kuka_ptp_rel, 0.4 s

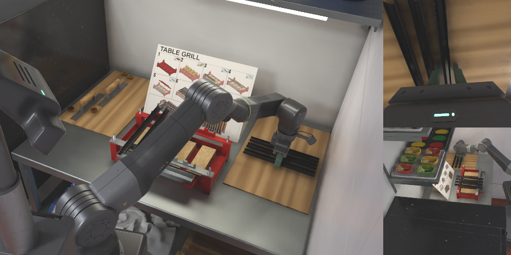R joints 41 70 35 0 75 65, 560 -529 24, 0 0 -100, -96 28 0, 30. Torso joints 470. Base. Camera -506 -308 982, 78 8 -62, 15 -99 6

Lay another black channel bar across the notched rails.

PTP_REL {A1 -0.02, A2 -0.39, A3 -0.19, A4 0.00, A5 0.62, A6 -0.23}
GRIP(0.2)
